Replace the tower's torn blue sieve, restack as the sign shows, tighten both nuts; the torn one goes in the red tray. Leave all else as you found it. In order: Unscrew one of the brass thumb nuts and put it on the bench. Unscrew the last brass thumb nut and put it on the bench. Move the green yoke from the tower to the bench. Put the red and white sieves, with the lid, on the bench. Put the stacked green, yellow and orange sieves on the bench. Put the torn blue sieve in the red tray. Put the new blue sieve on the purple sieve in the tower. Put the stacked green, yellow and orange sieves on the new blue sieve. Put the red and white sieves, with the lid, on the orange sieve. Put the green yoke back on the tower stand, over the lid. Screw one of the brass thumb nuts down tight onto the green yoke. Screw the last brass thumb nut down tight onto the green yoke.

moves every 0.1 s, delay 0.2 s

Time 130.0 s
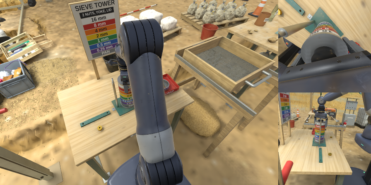C549 R480649398500600500499500600110e500543331

R501483499
R501466499
R501455499
R498453499
R488463493500497500500
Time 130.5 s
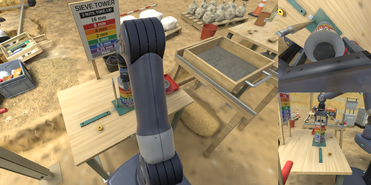C549 R480640397500600500499500600110e502540325

R477474485500494500500
R467489478500492500500
R462501474500492500500
R461513474500492500500
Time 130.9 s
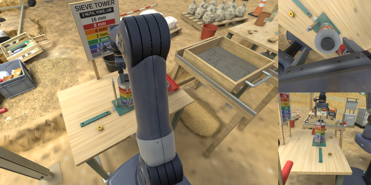C549 R473625393500600500493500600110e500536318

R465522477500492501500
R470533480499491501500
R475539483499492500500
R478542485500492500500
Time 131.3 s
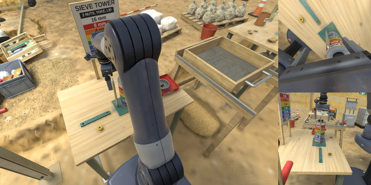C549 R456633382500600500480500598110e493537317

R479543485500492501500
R479542485500493501500
R478542486500493501460
R479542486500492500460
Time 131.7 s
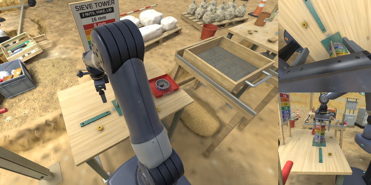C549 R446652376500600500468500595110e484543322

R479542486500492500460
R479542485500492501460
R480540486500493501460
R483534488500494500465
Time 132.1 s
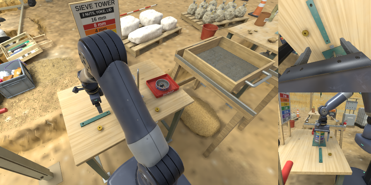C549 R436671369501600500457501590086e473552327

R487526491501495500500
R494514495
hold
hold
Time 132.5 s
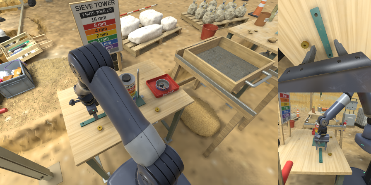C549 R429685365501600500450500586050e466559329

hold
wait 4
R500510500
R500521500
R500521500
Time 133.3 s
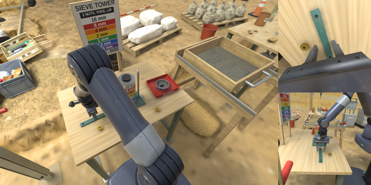C549 R429685365500600500450500587046e465560329

R501514500
R501507500
hold
hold
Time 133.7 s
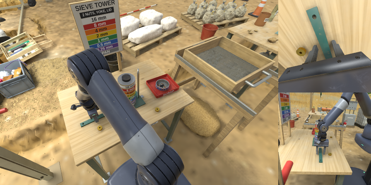C549 R429694365501600500450500587046e463565332

R501499499500500500460
R501499499500500500460
R501499499500500500460
hold
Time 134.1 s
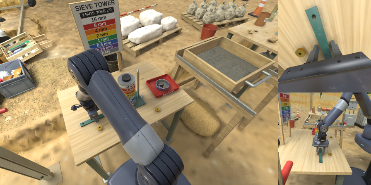C549 R429694365501600500450500587031e463565332

R501499500
hold
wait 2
R506483500
R512467500
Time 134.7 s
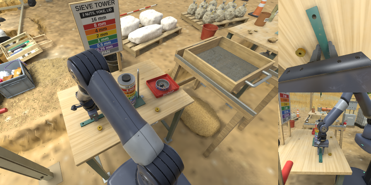C549 R429694365501600500450500587025e463565332

R521459500
R528458500
R532455501
R532456501499500500500
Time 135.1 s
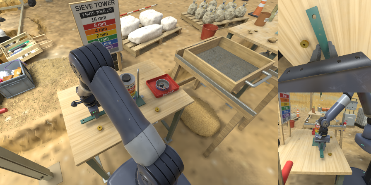C549 R436680365500600500450500587025e473552327

R532456501
R531457500
R531456501
R532456501
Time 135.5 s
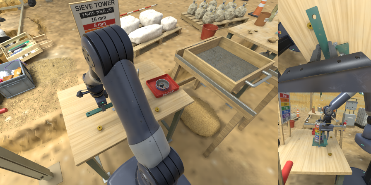C549 R449661366500600500450500587025e487540318

R532458501
R531458502
R531457508
R530460515
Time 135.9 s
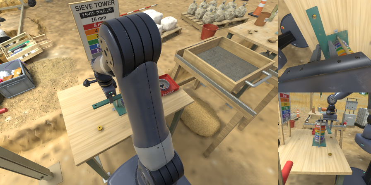C549 R463642366500600500450500586025e500532307

R527466527
R522474537
R516484546
R511491548
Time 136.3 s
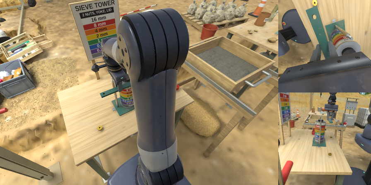C549 R475626376500600500450500586025e505531307

R507496542
R504499533
R502500518
hold
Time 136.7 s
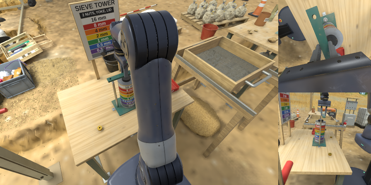C549 R479622394500600499450501586025e503536320

hold
hold
R500499499
hold
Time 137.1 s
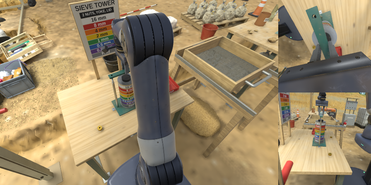C549 R479622398500600500450500586025e503537321

R500499499
R499500499
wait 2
R501499499
hold
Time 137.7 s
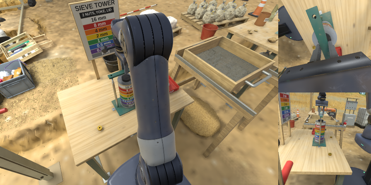C549 R479623397500600500450500586025e503537321

R501502499
R501507499
R501510499
R501510499
R501509500
R500509500
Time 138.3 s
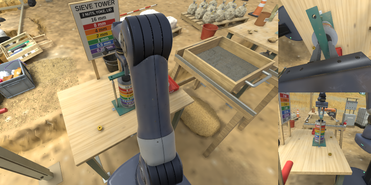C549 R479626397500600500450500586025e503538322

R500509499
R500508499
R501506499
hold
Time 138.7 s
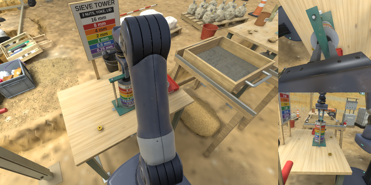C549 R479631397500600500450500586025e502538324

hold
hold
hold
R501500499500500500519
hold
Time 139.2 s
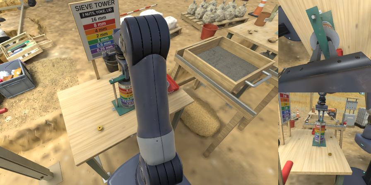C549 R479632397500600500450500586025e502539324

hold
R500499500
hold
hold
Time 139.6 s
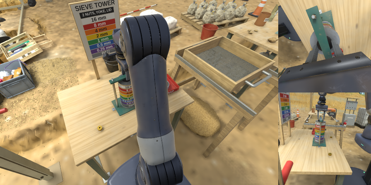C549 R479632397501600500450500586044e502539324

hold
R507488497500499501500
R516477494500498501500
R531477489500497500500
R542487486500496500500
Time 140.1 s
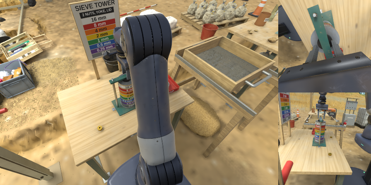C549 R482627396500600500448500586044e504537321

R543504486500495500500
R539520487500494500500
R531533489500495500500
R525542491500495499506
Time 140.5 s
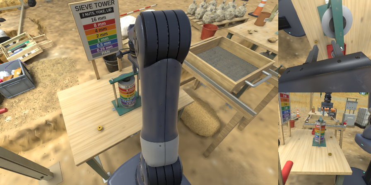C549 R500628391500600500442500582044e511533315

R522545493500495499500
R521545493500495500500
R522545492500495500500
R522545492500495500500
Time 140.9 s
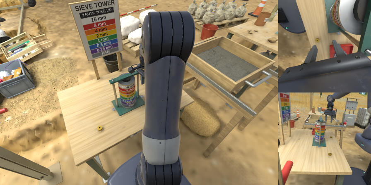C549 R510648388500600500436500577050e514536322

R521544492500495500500
R521544492500495500500
R522545493501495500500
R521543493501496500500
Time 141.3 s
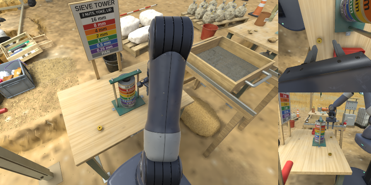C549 R520668385500600499430500572050e518543332

R517536493500496499500
R513528494500497499500
R508515497
R503504499500499500500
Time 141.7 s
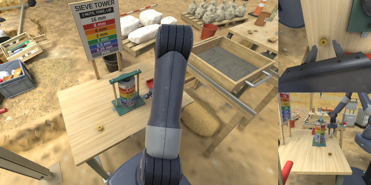C549 R528685382500600500426500567050e523552342

hold
hold
R499509500500500500490
R499518500
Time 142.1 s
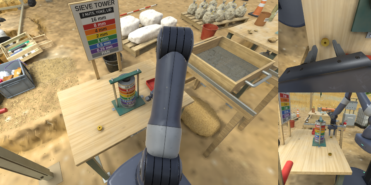C549 R529686382500600500426500567050e524552343

R500518500
R500512500
R500506500
R500501500
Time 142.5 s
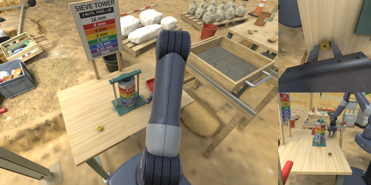C549 R528693382500600499426501567040e524557347

hold
R500499499501500500460
hold
hold
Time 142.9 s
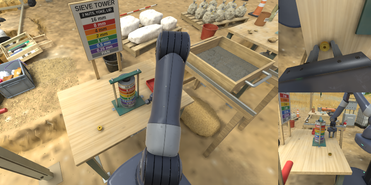C549 R528694382500600500426500567037e524558348

hold
hold
hold
R498482502500498500500
R494464504500495500500
